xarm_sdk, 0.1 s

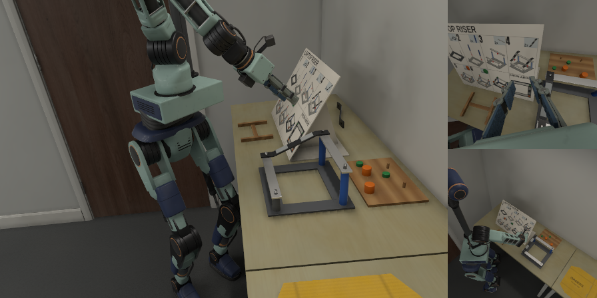R 418 145 216, 20 66 -72, 97 -25 4, 40. Base. Camera 1054 -613 566, -70 55 -46, 66 75 -11
arm.set_servo_cartesian([418.0, 145.2, 216.1, 176.6, -43.8, 78.1])
arm.set_gripper_position(247)
base.move(0.0, 0.0, 0.0)

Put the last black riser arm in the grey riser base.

arm.set_servo_cartesian([403.8, 176.8, 248.9, 177.9, -39.3, 89.1])
base.move(-0.2, 0.0, 0.0)
